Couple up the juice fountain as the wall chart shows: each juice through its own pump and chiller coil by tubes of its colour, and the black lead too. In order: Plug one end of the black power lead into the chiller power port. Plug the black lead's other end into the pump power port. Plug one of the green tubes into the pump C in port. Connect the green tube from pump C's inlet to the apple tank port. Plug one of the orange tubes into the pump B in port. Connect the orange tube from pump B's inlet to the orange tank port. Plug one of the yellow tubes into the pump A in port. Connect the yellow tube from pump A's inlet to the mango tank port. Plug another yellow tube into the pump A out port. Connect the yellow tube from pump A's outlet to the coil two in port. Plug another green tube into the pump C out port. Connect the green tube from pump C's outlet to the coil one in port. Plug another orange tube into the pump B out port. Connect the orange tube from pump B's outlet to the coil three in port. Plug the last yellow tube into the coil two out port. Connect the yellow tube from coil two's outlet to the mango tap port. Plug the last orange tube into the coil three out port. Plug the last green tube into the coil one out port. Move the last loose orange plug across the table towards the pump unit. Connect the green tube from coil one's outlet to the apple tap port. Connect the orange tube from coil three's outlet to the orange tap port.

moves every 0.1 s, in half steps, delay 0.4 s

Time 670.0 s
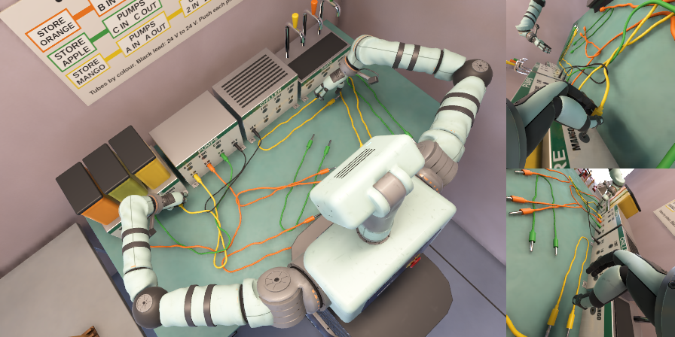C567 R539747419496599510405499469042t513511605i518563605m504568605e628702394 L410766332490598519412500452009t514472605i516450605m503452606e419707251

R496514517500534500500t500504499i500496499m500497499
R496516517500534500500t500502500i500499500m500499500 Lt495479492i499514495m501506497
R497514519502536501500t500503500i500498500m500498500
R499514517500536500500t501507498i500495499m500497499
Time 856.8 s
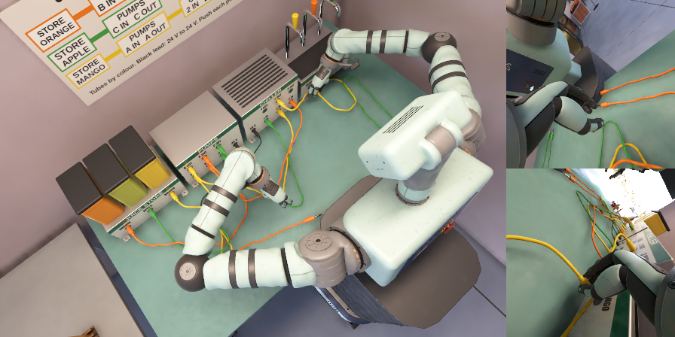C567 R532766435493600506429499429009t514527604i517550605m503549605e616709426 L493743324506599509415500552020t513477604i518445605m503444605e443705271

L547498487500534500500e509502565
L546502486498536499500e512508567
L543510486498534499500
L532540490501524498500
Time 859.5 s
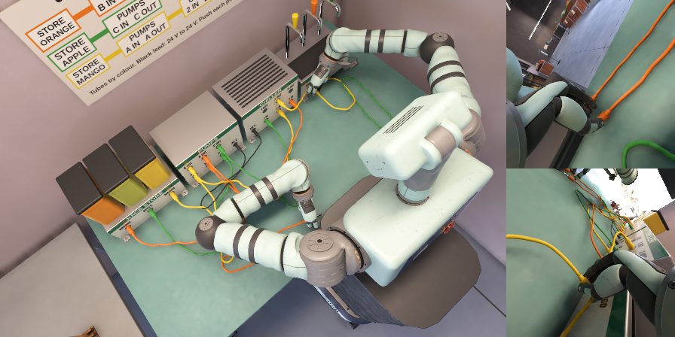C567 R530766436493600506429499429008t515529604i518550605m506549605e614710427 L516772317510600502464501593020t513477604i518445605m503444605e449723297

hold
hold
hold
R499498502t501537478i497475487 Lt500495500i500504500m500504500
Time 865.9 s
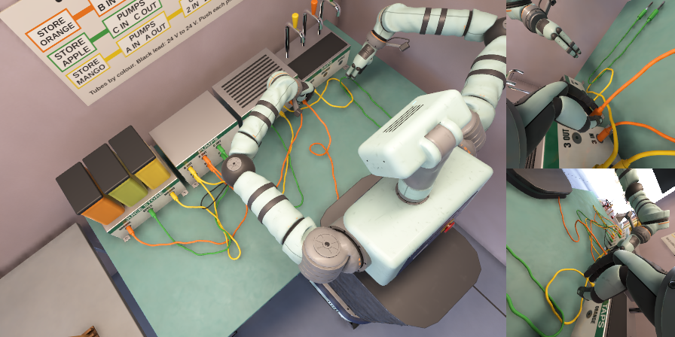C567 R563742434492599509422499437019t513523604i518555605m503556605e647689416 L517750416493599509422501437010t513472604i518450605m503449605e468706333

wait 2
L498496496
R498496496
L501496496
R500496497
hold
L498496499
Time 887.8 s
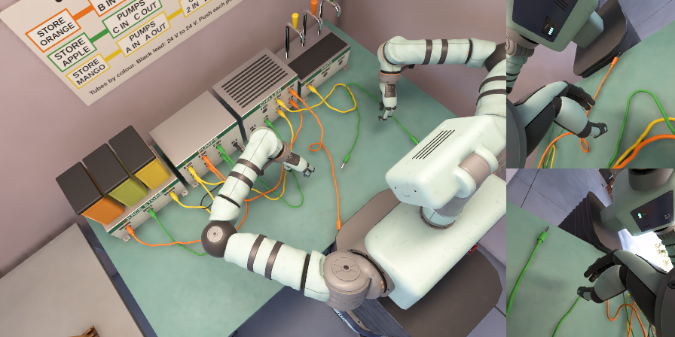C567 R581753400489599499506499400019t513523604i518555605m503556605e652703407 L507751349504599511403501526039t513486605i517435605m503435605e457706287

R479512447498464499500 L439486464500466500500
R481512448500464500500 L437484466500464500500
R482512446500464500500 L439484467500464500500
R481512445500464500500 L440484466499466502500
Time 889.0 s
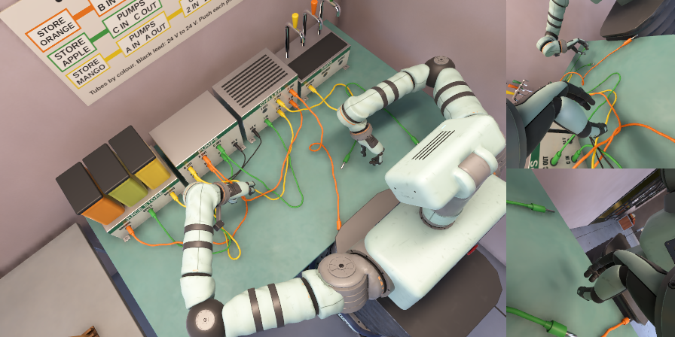C567 R568763364495599491578499438019t513523604i518555605m503556605e614719412 L464743328495599511415501447039t513486605i517435605m503435605e457692242

hold
hold
hold
hold
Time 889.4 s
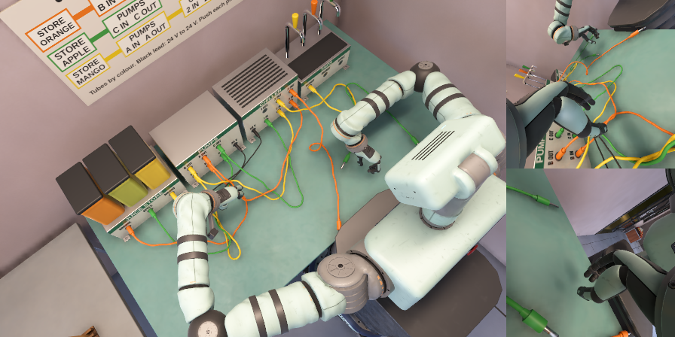C567 R565765358496600491586499449019t513523604i518555605m503556605e606720410 L458741324493599510422501437039t513486605i517435605m503435605e458690237

L504498501
R503498500
hold
L503496500
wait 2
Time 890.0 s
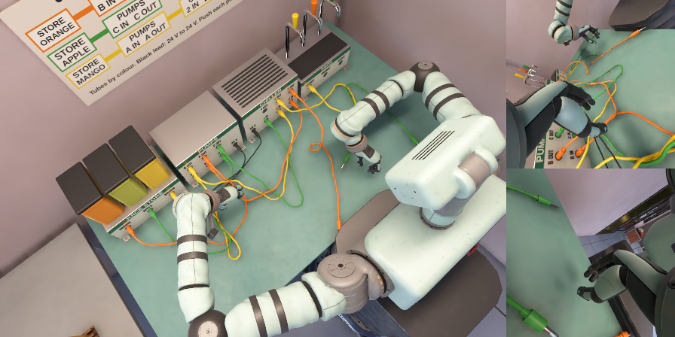C567 R565765358496600491586499449019t513523604i518555605m503556605e606720410 L458742324493599510423501437039t513486605i517435605m503435605e458690237

B504500500
B516501500
B530502500
R495502506 L495504506 B537502500
B534501501
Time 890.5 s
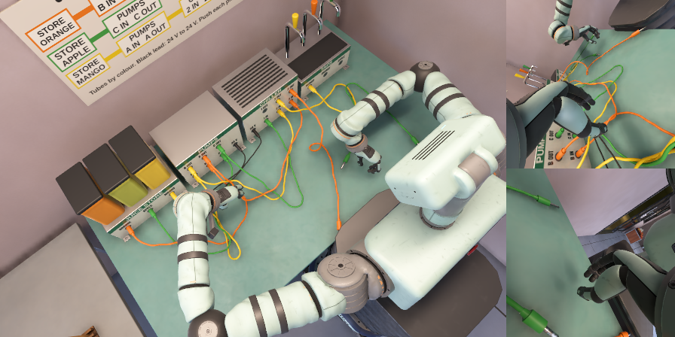C567 R566765358496600491586499449019t513523604i518555605m503556605e606720410 L458742325493599510423501437039t513486605i517435605m503435605e458690238

B523501501
hold
hold
hold
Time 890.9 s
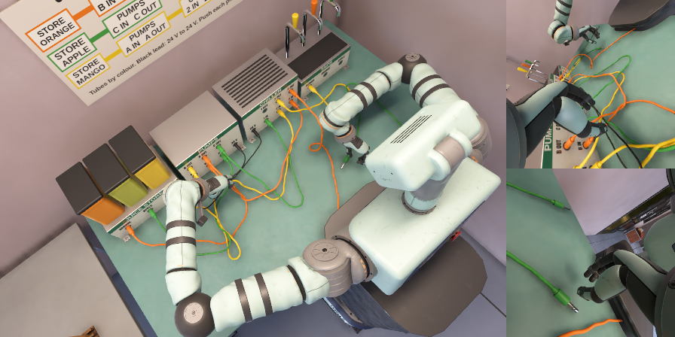C567 R558765367496600491586499449019t513523604i518555605m503556605e598720419 L451742333493599510423501437039t513486605i517435605m503435605e451690246

hold
hold
hold
hold
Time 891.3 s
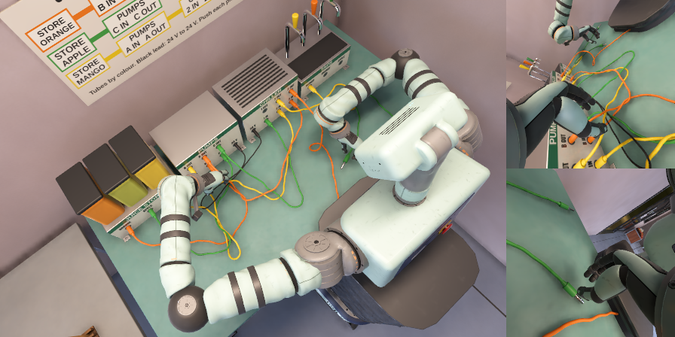C567 R554765371496600491586499449019t513523604i518555605m503556605e594720423 L447741336493599511423501437039t513486605i517435605m503435605e447689249

hold
hold
hold
R500510503
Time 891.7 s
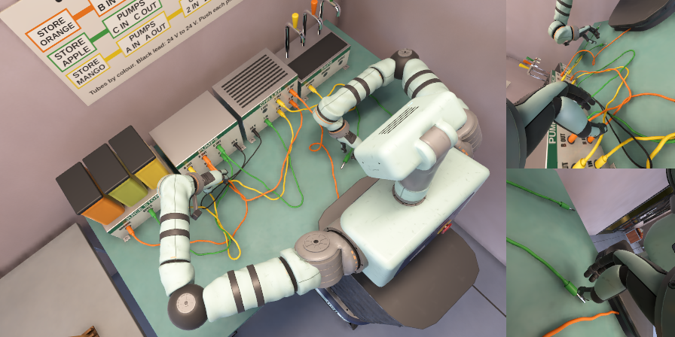C567 R554765371496599491586498449019t513523604i518555605m503556605e594720423 L447742337493599510423501437039t513486605i517435605m503435605e447690250

R502522504
R503534505500502500500
R505542504
R503534503
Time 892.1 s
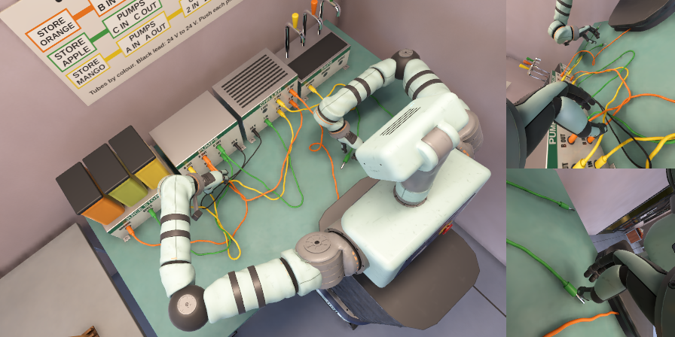C567 R554765371496600491586499449019t513523604i518555605m503556605e594720423 L447742337493599510423501437039t513486605i517435605m503435605e447690250

R502520501
R501508498
hold
R501500498
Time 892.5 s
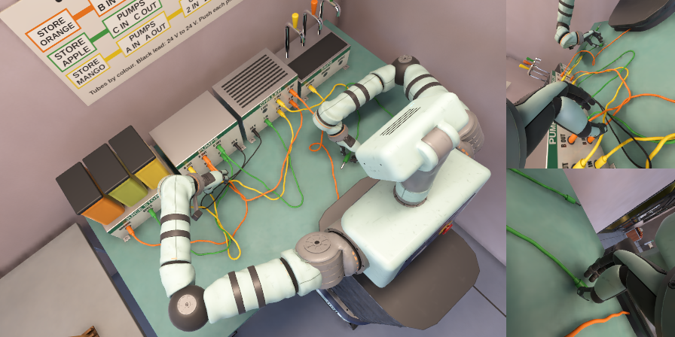C567 R554774372497599490586498448019t513523604i518555605m503556605e596726421 L447742337493599510423501437039t513486605i517435605m503435605e447690250

hold
Rt499501500i500498500m500497500
Rt500503500i500496500m500495500
Rm500495500
Rt500504500i500495500m500495500
Ri500494500m500495500
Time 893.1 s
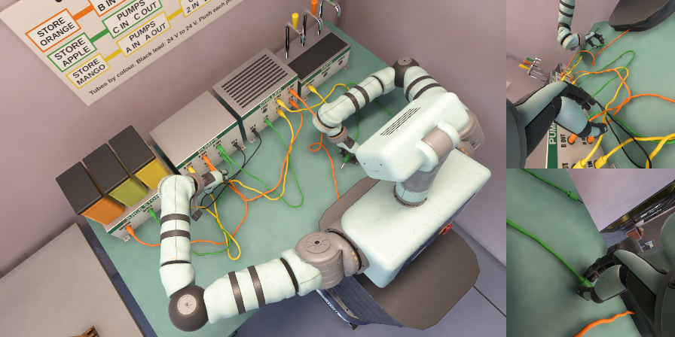C567 R554776372496600491586498448019t513523604i518555605m503556605e596728421 L447742337493599510423501437039t513486605i517435605m503435605e447690250

Rt500498501i500494500m500500499
Rt500498500i500492499m500501499
Ri500491499
Rt500502499
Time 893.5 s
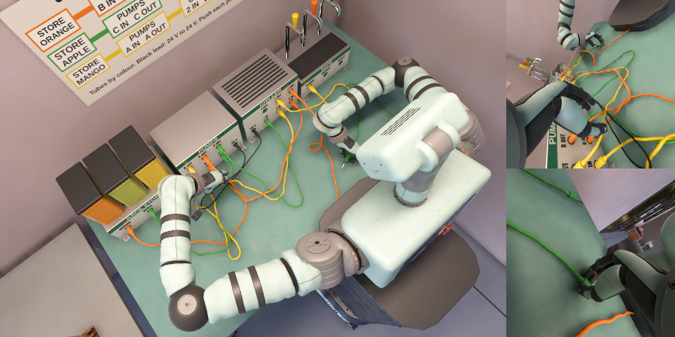C567 R554775372496600491586498448014t513526604i518553606m503551605e596728421 L447742337493599510423501437039t513486605i517435605m503435605e447690250

Rt500510497i499493497m500498499
R502502501500500503500t501518495i499489495m500495498
Rt502521493i499486493m500494498
Rt503519494
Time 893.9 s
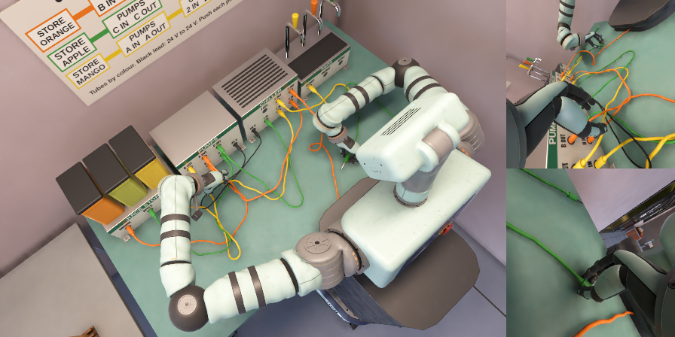C567 R554775372497599491586498448014t513524605i518549607m503551605e596728421 L447742337493599510423501437039t513486605i517435605m503435605e447690250

Ri499485494m501494498
hold
hold
R502498501
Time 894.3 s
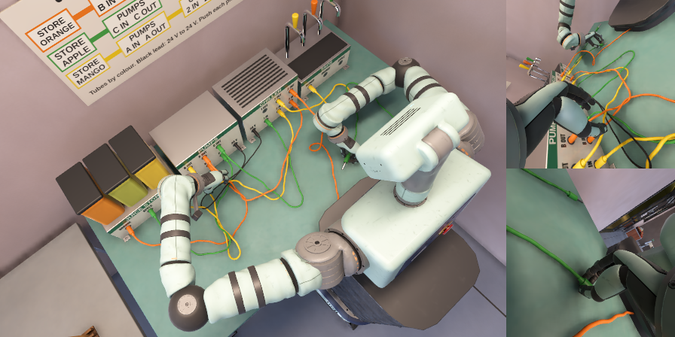C567 R554775372496599491585499448010t512527604i518549606m503550605e597728421 L447742337493599510423501437039t513486605i517435605m503435605e447690250

R502488501
R500472500
R500446500500502500500
R497426500500504500500
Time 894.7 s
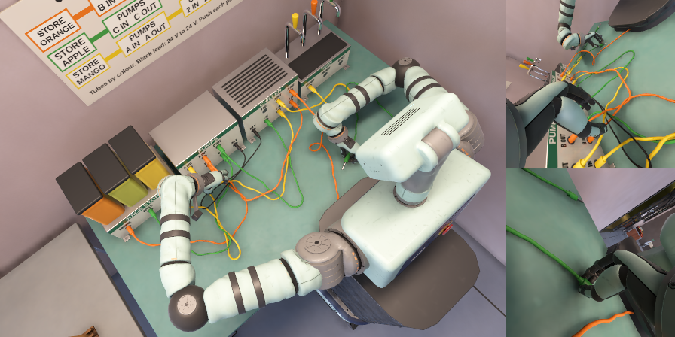C567 R554775372496599491585499448010t512527604i519548606m504550605e597728421 L447742337493599510423501437039t513486605i517435605m503435605e447690250

R484426500500514500500
R471434504500526500500
R462446505500532500500e492474504
R461458506498536499500
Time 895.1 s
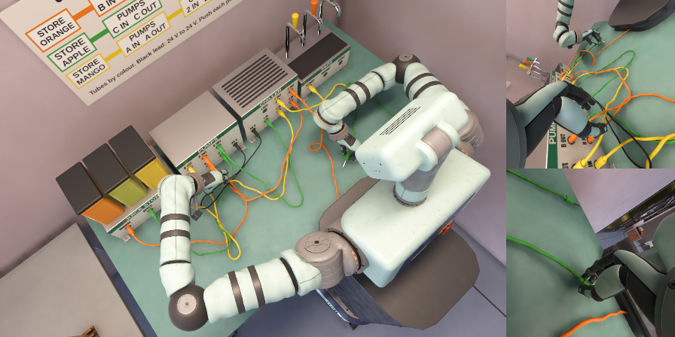C567 R554771372495599491585499448010t512527604i519548606m504550605e596723422 L447742337493599510423501437039t513486605i517435605m503435605e447690250

R459464505498536499500t504519493
R459464505500536500500
R459464505502536501500
R461464506500534503500
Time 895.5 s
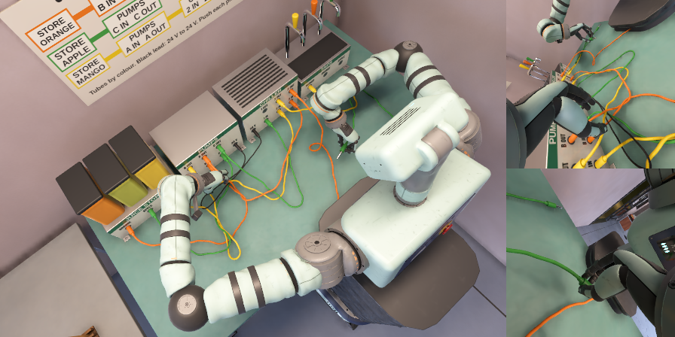C567 R548755373494599492575499434010t512527604i519548606m504550605e594713424 L447742337493599510423501437039t513486605i517435605m503435605e447690250

R462464505499534502500
R461464504500536500500
R459464505502536501500
R459464505500536503500
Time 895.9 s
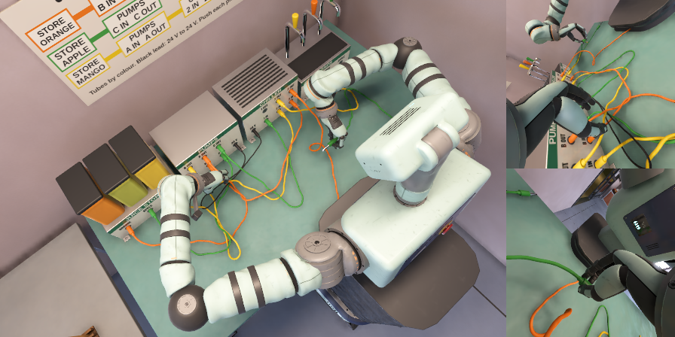C567 R538747374493600494553499415010t513527604i519548606m504550605e592709424 L447742337493599510423501437039t513486605i517435605m503435605e447690250

R461464504499536502500
R462462505500534500500
R462464505500534500500
R461468506500536503500
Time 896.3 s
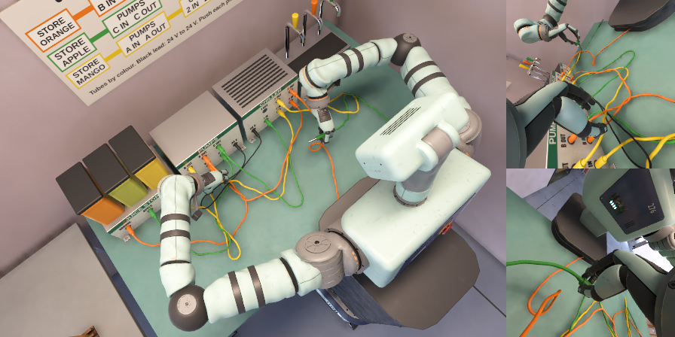C567 R529739376491600496529499404010t513527604i519548606m504550605e590705424 L447742337493599510423501437039t513486605i517435605m503435605e447690250

R464478509500536503500
R466488513502536501500
R467498514502536501500
R469508516499536502500
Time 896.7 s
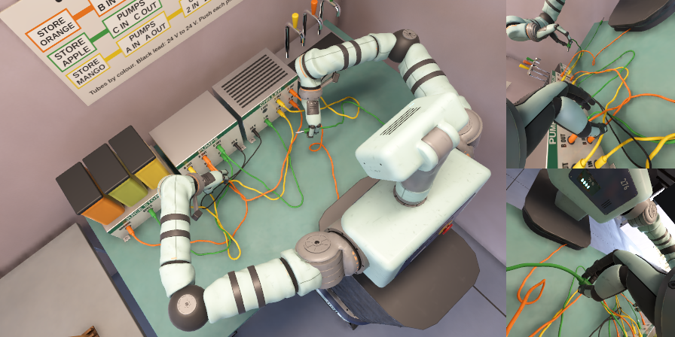C567 R519732377490600499502499400010t513527604i519548606m504550605e587701424 L447742337493599510423501437039t513486605i517435605m503435605e447690250

R472520518499536502500
R474530522502534501500t504519493m500494497
R477540525502534501500
R478546526502536501500
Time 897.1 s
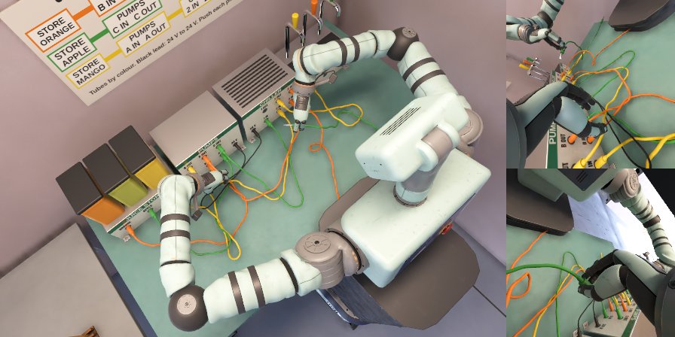C567 R510729380490599502474499403010t513527604i519548606m504550605e586699424 L447742337493599510423501437039t513486605i517435605m503435605e447690250

R477546525500536500500
R477546525500534500500
R474542531502532501500
R473538532502528501500
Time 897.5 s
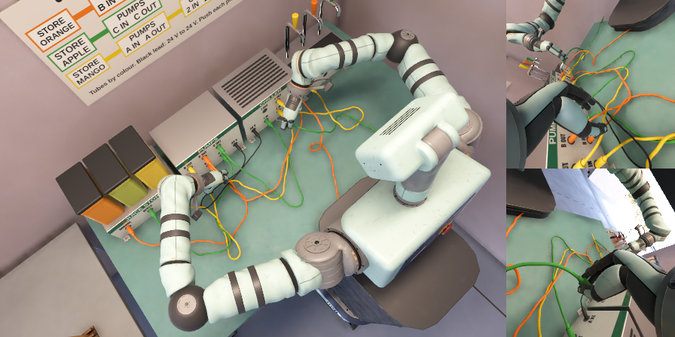C567 R504736385491599505449499414009t514527604i519548606m504549604e587702424 L447742337493599510423501437039t513486605i517435605m503435605e447690250

R477524528502518501500
R483510520
R493502512
hold
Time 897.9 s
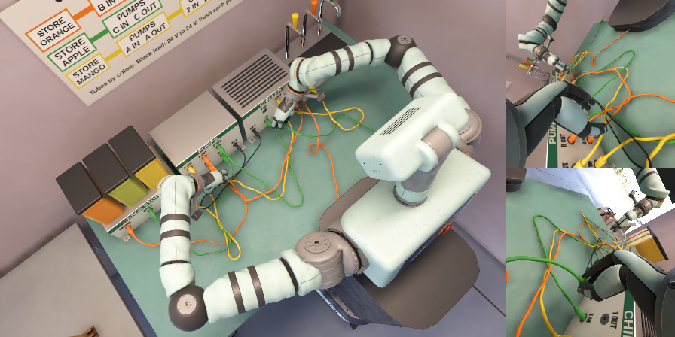C567 R498745391492600506430499429009t514527604i519548606m504549604e587706423 L447742337493599510423501437039t513486605i517435605m503435605e447690250

hold
hold
R499496502502504504500
R496496505505508507500
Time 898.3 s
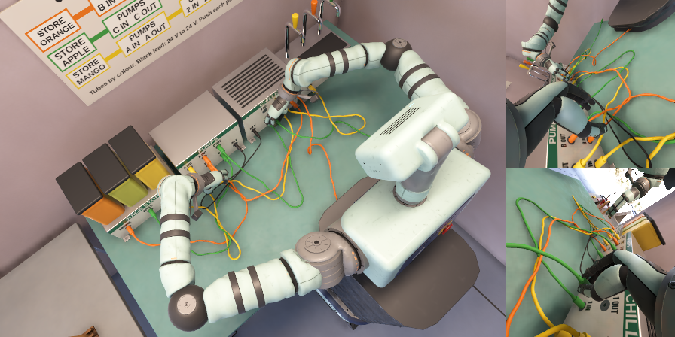C567 R493750396493599508423499437009t514527604i519548606m504549604e584708423 L447742337493599510423501437039t513486605i517435605m503435605e447690250

R492496509505506504500
R488496514
R490498515502502501500
R491498514
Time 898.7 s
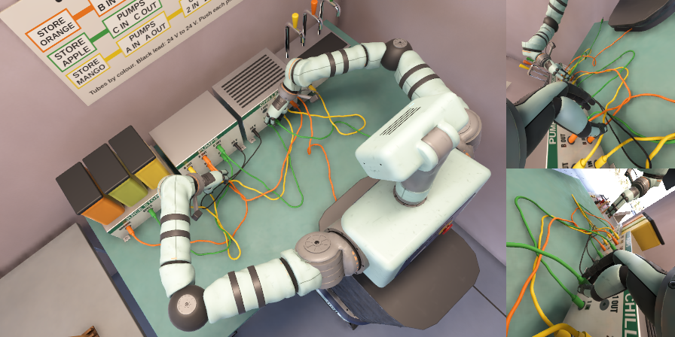C567 R493750397492599508422499438009t514527604i519548606m504549604e585708423 L447742337493599510423501437039t513486605i517435605m503435605e447690250

hold
hold
hold
R499498504t503523491i497483492m500493497
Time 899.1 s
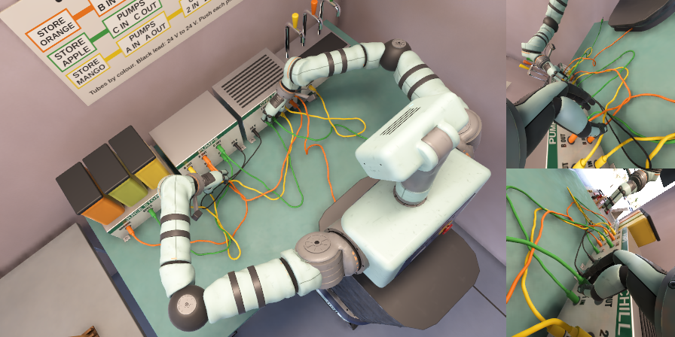C567 R490750400490599511420499440009t514527604i519548606m504549604e584708422 L447742337493599510423501437039t513486605i517435605m503435605e447690250

R495498509t505535482i497475486m500489495
R493496512t506540476i498471482m500487493
R492496516t506540475i499470482m501486493
R490498518t506540475
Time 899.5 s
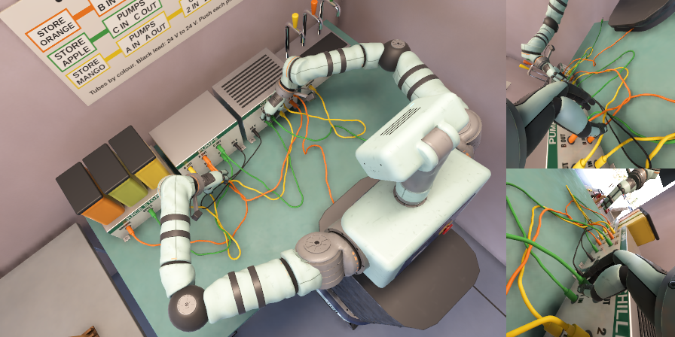C567 R490750401490599511420499440009t514527604i519548606m504549604e583709422 L447742337493599510423501437039t513486605i517435605m503435605e447690250

R489498519
R488498521
R486498523
hold
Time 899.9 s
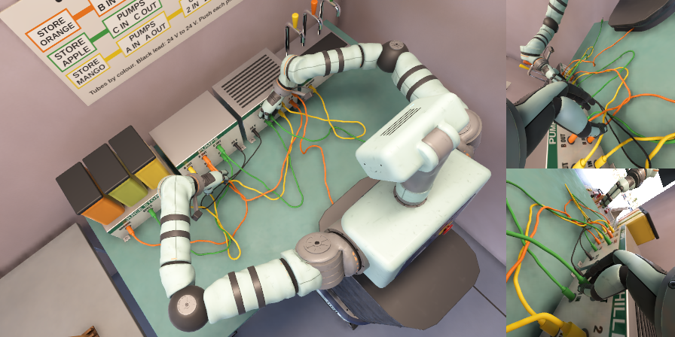C567 R488750402490599511420498440008t515528604i518548606m503548604e582709422 L447742337493599510423501437039t513486605i517435605m503435605e447690250

hold
hold
hold
hold
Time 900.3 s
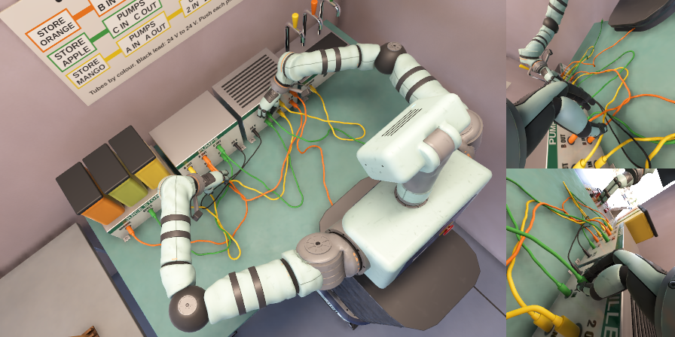C567 R486749405490599511420498440008t517528604i519548606m508548604e580709421 L447741336493599510423501437039t513486605i517435605m503435605e447690250

R500498503t501534482i497476487m496488494
R503498500t500514495i499490496m498496498
Rt501500500i500501500m501500500
R502498501500500500500t501499500i500501500m503501500
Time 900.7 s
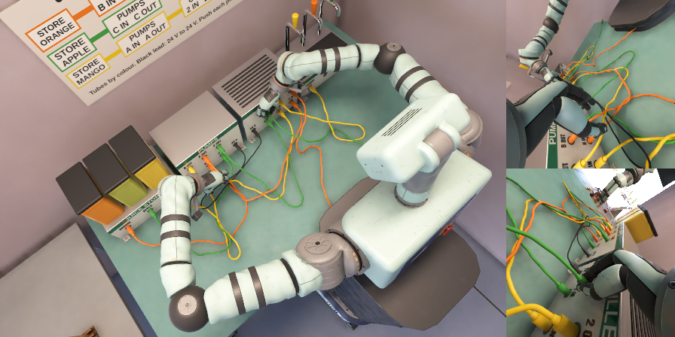C567 R486749405490599511420498440008t518528604i519548606m508548604e580709421 L447741337493599510423501437039t513486605i517435605m503435605e447690250

Rt500499500i500501500m502501500
R503496500t500499500i500502500m501502500
R505486497t499496499i499506499m500505500
R509474495500502500500t497497499i499506499m499505500
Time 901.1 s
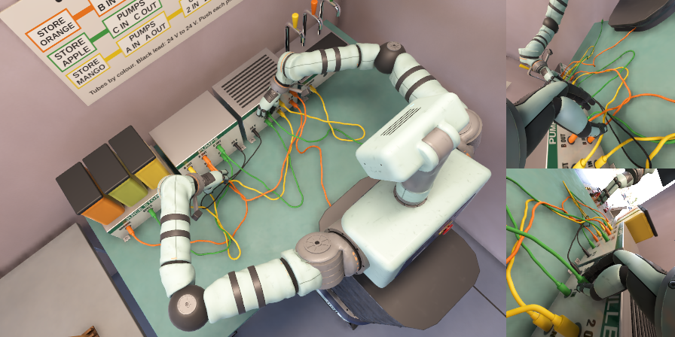C567 R486750405490599511420498440009t517527604i519549606m506549604e580709421 L447742337493599510423501437039t513486605i517435605m503435605e447690250

R524466499500510500500t496499500i499504500m497503501
R543466505500518500500m496500500
R557478513500528500500m497500500
R563492518498534499500t499501500m498500500
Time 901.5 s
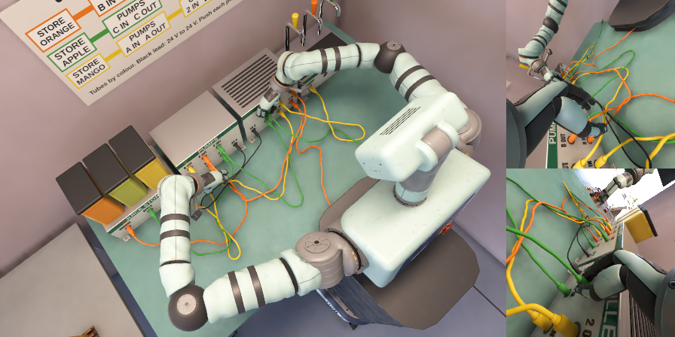C567 R486749405490599511420499440014t518524605i519551606m509552605e580709421 L447742337493599510423501437039t513486605i517435605m503435605e447690250

R563498521498534499500
R565498523498534499500
R565498523498536499500
R565498523498536499500
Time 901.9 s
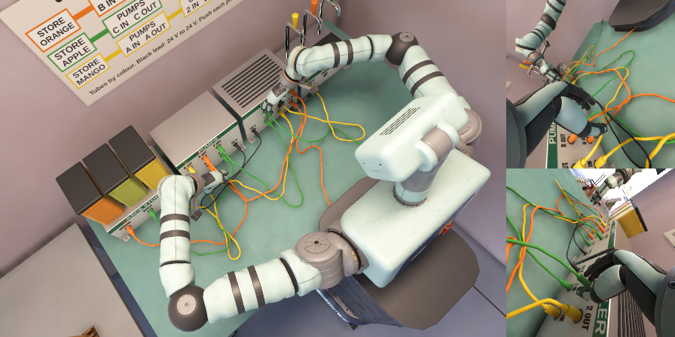C567 R493743406491599512414499449021t514522604i518556606m505555605e589703424 L447742337493599510423502437039t513486605i517435605m503435605e447690250

R565496523498536499500
R563498521500536500500
R563498521498536499500
R565498523498536499500
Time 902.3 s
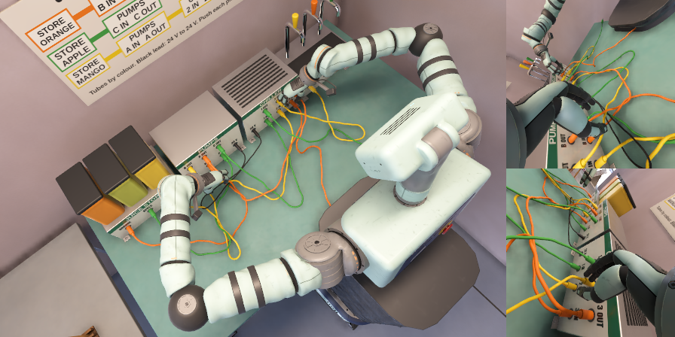C567 R509743411495599514403498478020t513523604i518556606m504556605e605699427 L447742337493599510423501437039t513486605i517435605m503435605e447690250

R565498523500536500500
R564498520498534499500
R565498523498534499500
R565498523500536497500
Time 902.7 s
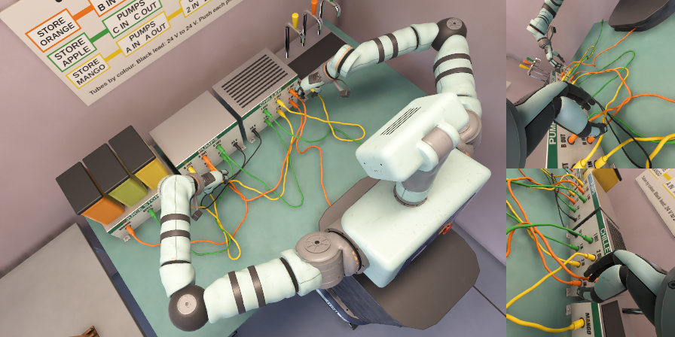C567 R523743416499599513400498506020t513523604i518556606m504556605e618695426 L447742337493599510423501437039t513486605i517435605m503435605e447690250

R563498521500536497500
R563496521500536500500
R565496523500536500500
R565498523500536500500
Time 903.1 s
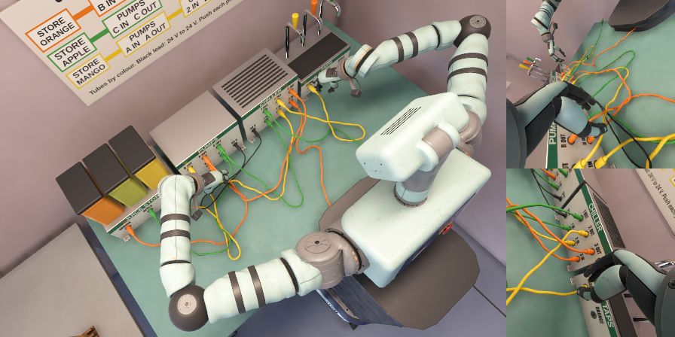C567 R535743421502599512404498529020t513523604i518556606m504556605e631692422 L447742337493599510423501437039t513486605i517435605m503435605e447690250

R563498521500536500500
R563498521498536499500
R565498523498536499500
R565498523500534500500
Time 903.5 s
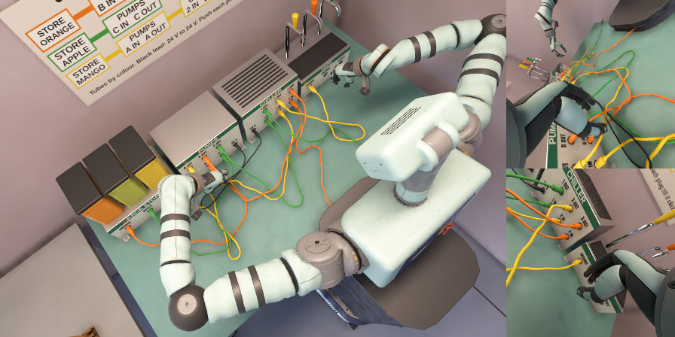C567 R550743426505599511416498555020t513523604i518556606m504556605e641688417 L447742337493599510423501437039t513486605i517435605m503435605e447690250

R563498521500534500500
R563498521500536500500
R565496523500536500500
R565496523500536500500
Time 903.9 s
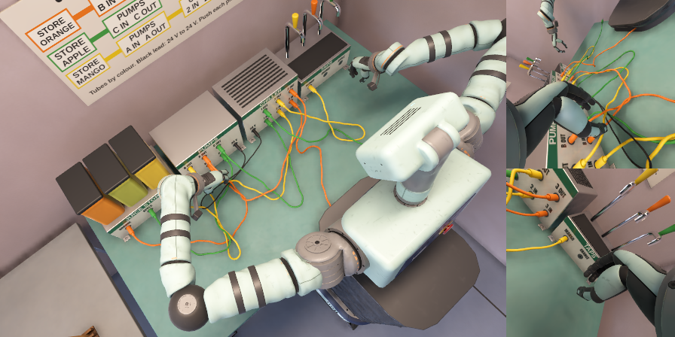C567 R566743432508599508438499578020t513523604i518556606m504556605e650683411 L447742337493599510423501437039t513486605i517435605m503435605e447690250

R563498521500536500500
R563498521500536497500
R565498523500536497500
R562504523500534500500
